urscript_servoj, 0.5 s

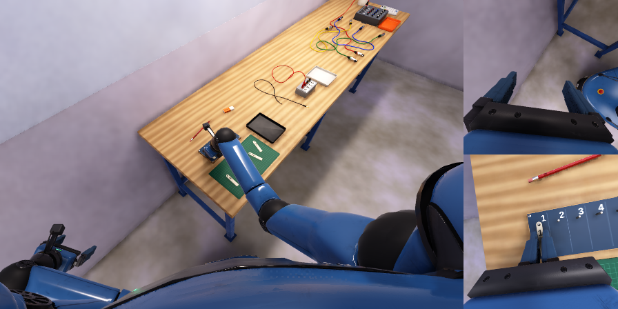R joints -17 21 75 10 -70 158, 624 -10 28, 37 29 -88, 61 -79 0, 11. L joints 63 -12 122 23 -92 90, 308 472 74, 48 7 -88, -44 -84 -31, 94. Torso joints 715. Base. Head -11 57. Camera 99 -13 806, 53 -10 -84, -19 -98 0
servoj([-0.2978, 0.3625, 1.3058, 0.1762, -1.2151, 2.7624]) # right
rq_move(225) # right
servoj([1.1023, -0.2155, 2.1373, 0.4044, -1.6111, 1.5760]) # left
rq_move(0) # left
set_torso([0.715])
set_base([0.000, 0.000, 0.0000])
set_head([-0.1892, 0.9960])

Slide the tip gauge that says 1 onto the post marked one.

servoj([-0.2958, 0.3647, 1.2984, 0.1806, -1.2130, 2.7530]) # right
rq_move(179) # right
servoj([1.1011, -0.2155, 2.1374, 0.4037, -1.6108, 1.5770]) # left
set_base([0.000, 0.000, 0.0002])
